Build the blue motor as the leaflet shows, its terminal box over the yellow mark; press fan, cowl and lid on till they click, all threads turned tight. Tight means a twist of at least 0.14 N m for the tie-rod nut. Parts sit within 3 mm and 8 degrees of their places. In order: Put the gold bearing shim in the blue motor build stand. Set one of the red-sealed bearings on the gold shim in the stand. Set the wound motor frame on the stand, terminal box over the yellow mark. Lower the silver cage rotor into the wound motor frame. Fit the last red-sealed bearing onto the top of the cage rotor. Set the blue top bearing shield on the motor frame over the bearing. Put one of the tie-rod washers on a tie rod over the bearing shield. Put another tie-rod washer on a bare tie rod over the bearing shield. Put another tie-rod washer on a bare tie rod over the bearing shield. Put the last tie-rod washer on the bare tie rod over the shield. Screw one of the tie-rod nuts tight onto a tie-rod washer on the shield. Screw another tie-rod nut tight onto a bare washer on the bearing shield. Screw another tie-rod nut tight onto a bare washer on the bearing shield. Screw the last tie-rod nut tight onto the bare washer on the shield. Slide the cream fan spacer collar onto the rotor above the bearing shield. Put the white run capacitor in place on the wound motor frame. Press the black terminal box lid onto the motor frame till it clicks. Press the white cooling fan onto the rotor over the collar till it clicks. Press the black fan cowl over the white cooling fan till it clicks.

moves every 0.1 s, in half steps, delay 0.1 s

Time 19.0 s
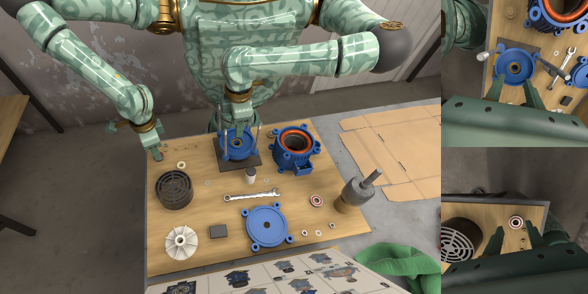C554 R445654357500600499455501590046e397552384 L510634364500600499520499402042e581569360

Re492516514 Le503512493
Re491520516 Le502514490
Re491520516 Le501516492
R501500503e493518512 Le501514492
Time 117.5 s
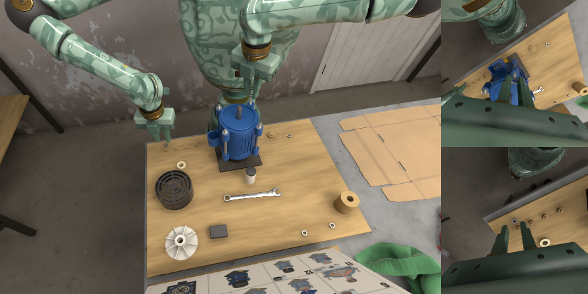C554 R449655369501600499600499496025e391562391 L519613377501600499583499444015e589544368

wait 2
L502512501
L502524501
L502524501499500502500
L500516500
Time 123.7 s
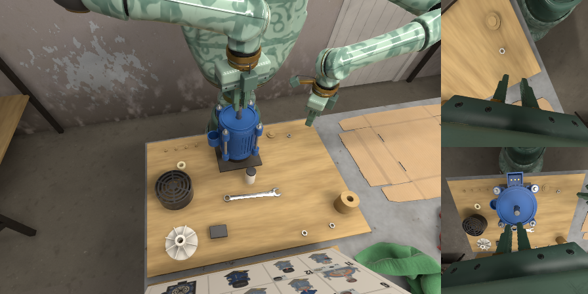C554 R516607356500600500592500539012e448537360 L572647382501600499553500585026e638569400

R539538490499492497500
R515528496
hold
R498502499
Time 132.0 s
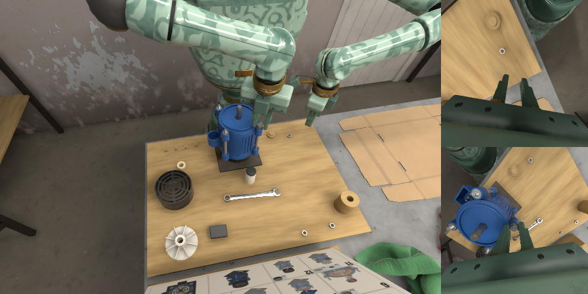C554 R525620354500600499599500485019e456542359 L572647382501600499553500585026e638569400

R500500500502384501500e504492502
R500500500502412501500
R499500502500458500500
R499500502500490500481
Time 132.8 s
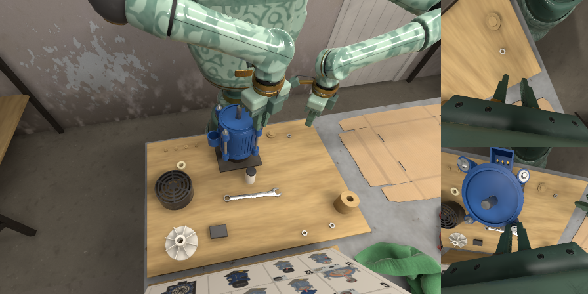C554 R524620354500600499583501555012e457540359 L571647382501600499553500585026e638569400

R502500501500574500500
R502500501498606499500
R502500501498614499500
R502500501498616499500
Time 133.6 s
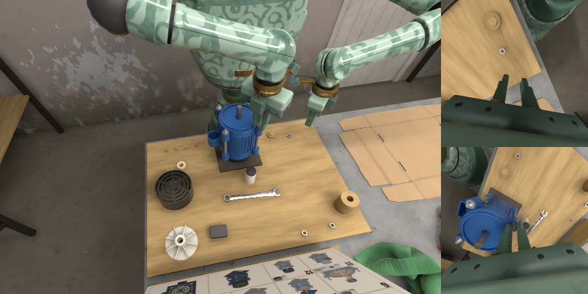C554 R524620354499600499565500424012e455547358 L571647382501600499553500585026e638569400

R504500502498616499500
R504500502499616497500
R504500502497616497500
R504500502498616499500
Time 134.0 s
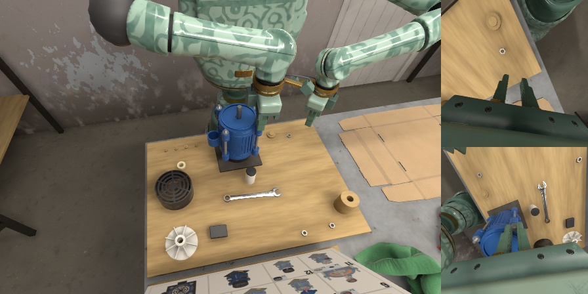C554 R524620354499600500483499401012e454551358 L571647382501600499553500585026e638569400

R504500502498614499500
R504500502498614499500e496534500
R504500502498616499500
R504498502499616497500
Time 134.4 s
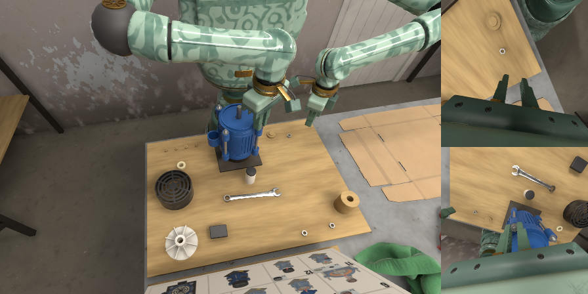C554 R524620354499600499409499459012e453558358 L571647382501600499553500585026e638569400

R504498502499614497500
R504498502499614497500
R504498502498616499500
R504498502500616500500
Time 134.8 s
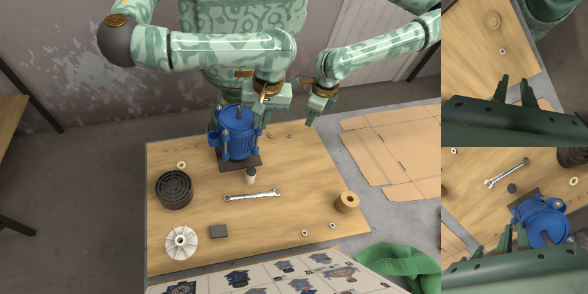C554 R524620354499600499406500533012e453564358 L571647382501600499553500585026e638569400

R504498502499616497500
R504498502499616497500
R504498502499614497500e503542508
R504498502501590498500
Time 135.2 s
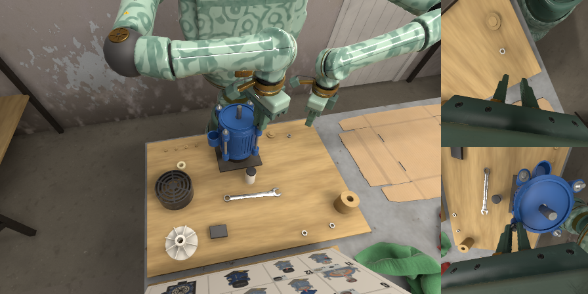C554 R524620354499600499465501594012e453571359 L571647382501600499553500585026e638569400

R504498502501544498500
hold
hold
R504498502501498498510
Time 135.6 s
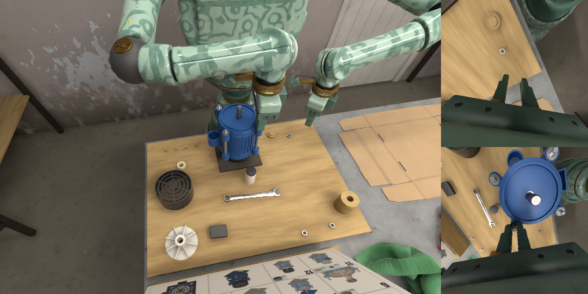C554 R524620354499600499495501600012e453573360 L571647382501600499553500585026e638569400

R504498502501498498507
hold
hold
R499498502500492500500
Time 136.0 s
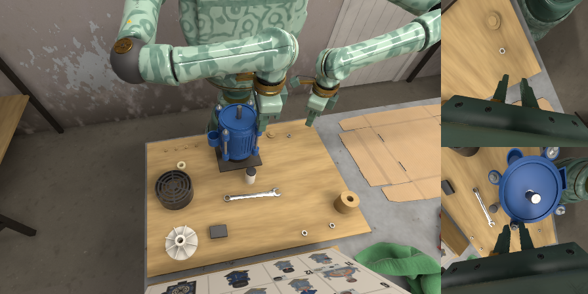C554 R525620354500600500494500600019e453573360 L572647382501600499553500585026e638569400

R500498500500452500500
R500496500500408500500
R498496499500388500500
R497498501500386500500
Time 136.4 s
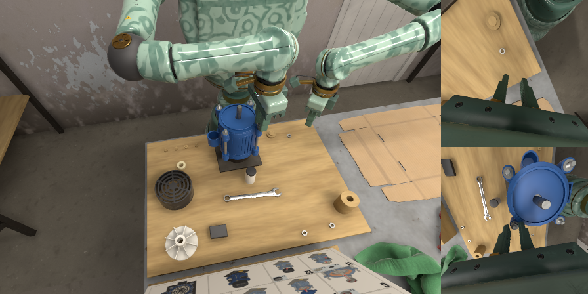C554 R525620354500600499441500580019e453568359 L572647382501600499553500585026e638569400

R499498502500386500500
R500498500500384500500
R500498500500384500500
R499500502500386500500
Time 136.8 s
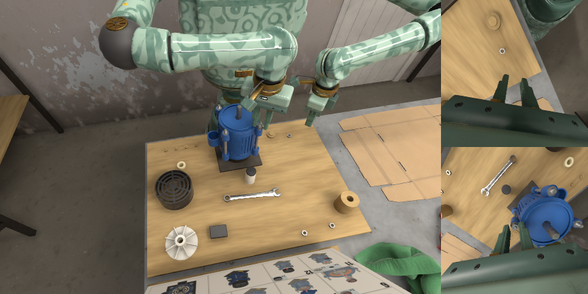C554 R525620354500600499401500517019e453560358 L572647382501600499553500585026e638569400

R499500502500386500500
R499498502500386500500e503478499
R500498500502384501500
R500500500502384501500
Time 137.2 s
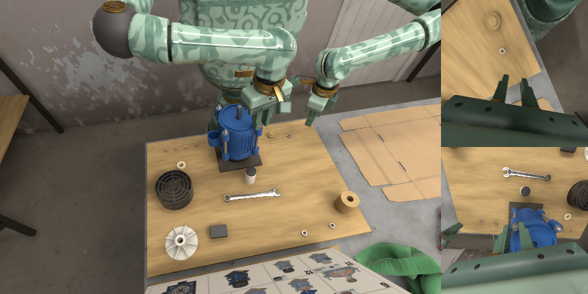C554 R525620354500600499423499436019e454554358 L572647382501600499553500585026e638570400

R500498500501386498500
R499498502501386498500
R497500501500386500500
R500500500500384500500
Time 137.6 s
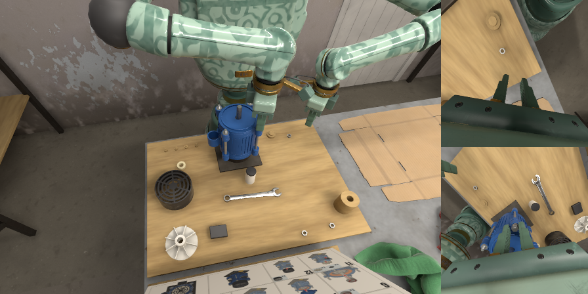C554 R525620354500600499500499400019e454549358 L571647382501600499553500585026e638570400

R500498500500384500500
R499498502500386500500
R499498502500386500500
R499500502502384501500
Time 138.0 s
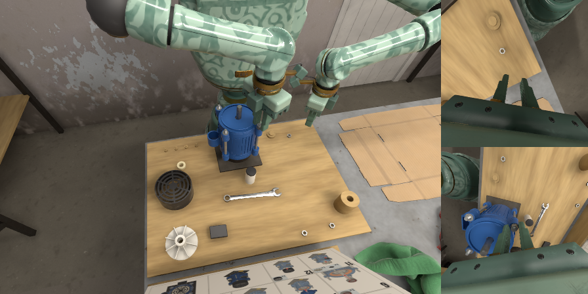C554 R525620354500600499583499444019e455544358 L572647382501600499553500585026e638570400

R500498500502384501500
R500500500500386500500
R500500500500386500500
R499500502500392500500
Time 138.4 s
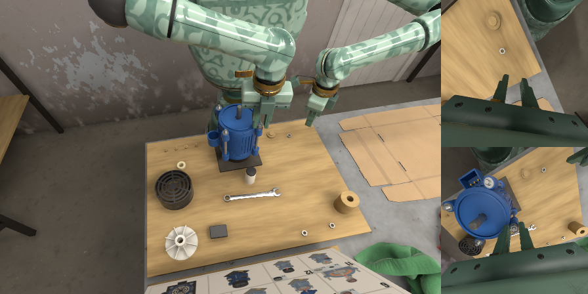C554 R525620354500600499599500517019e457540359 L572647382501600499553500585026e638570400

R500500500500432500500
R500502500500476500481
hold
hold
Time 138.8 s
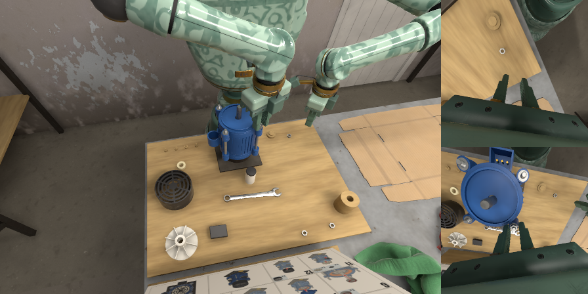C554 R525620354500600499583500555012e457539359 L571647382501600499553500585026e638570400

hold
R501500503500508500500
R501500503500548500500e494512498
R501500503500592500500
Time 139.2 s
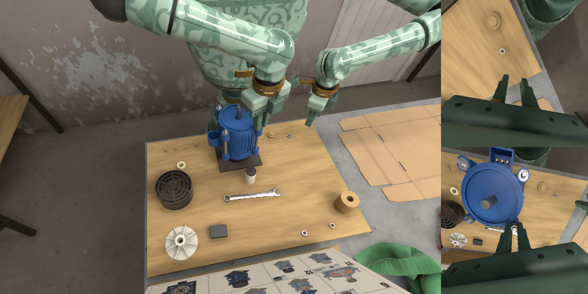C554 R525620354500600499587500550012e457540359 L571647382501600499553500585026e638570400

R501500503500610500500
R501500503500614500500
R501500503500616500500
R503500503500616500500
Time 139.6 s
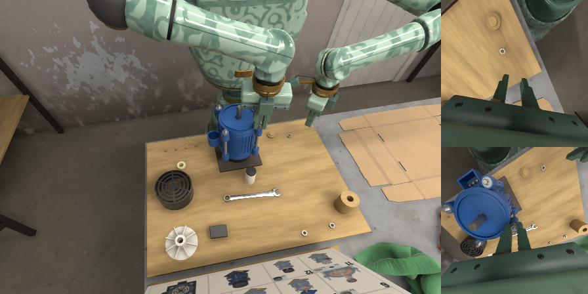C554 R524620354500600499592500461012e456543358 L571647382501600499553500585026e638570400

R503498503498614499500
R503498503498614499500e494524498
R503498503500616500500
R504498502501616498500
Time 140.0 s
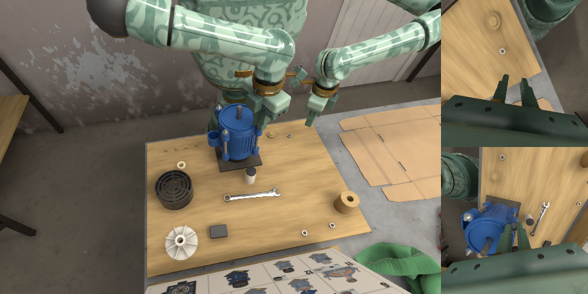C554 R524620354499600499541499409012e455548358 L571647382501600499553500585026e638569400

R504498502499616497500
R504498502498616499500
R504498502498614499500
R504498502498614499500e494532499
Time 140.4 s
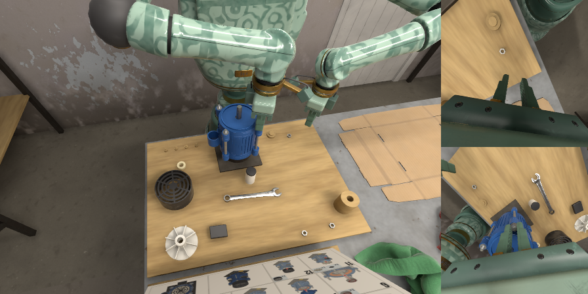C554 R524620354499600500458499409012e454552358 L571647382501600499553500585026e638569400

R504498502498616499500
R504498502498616499500
R504498502498614499500
R504498500498614499500
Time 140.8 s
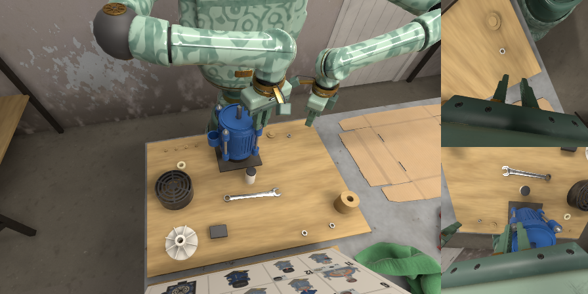C554 R524620354499600500401499483012e453559358 L571647382501600499553500585026e638569400

R504498500498616499500
R504498502498616499500
R502498501498616499500
R502498501498608499500
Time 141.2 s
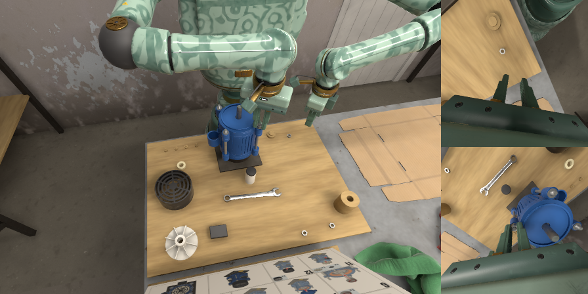C554 R524620354499600500416499555012e453565358 L571647382501600499553500585026e638569400

R502498501499568497500e500526504
hold
hold
hold
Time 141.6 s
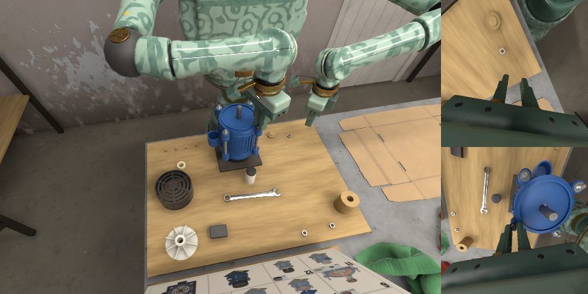C554 R524620354500600499444500583012e453568359 L571647382501600499553500585026e638569400

R502496501500502500510
R502496501500502500507
hold
hold
